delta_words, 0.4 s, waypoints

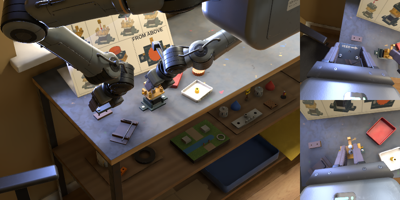R -14 1067 1307, -34 82 45, 80 0 61, 22. L -167 1014 1163, -34 82 46, 79 0 61, 63. Base. Camera 1148, -1 66 76, 100 2 0

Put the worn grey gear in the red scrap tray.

R right 1 down 6 tipaway 0 close 22 L right 0 close 15 B500500500
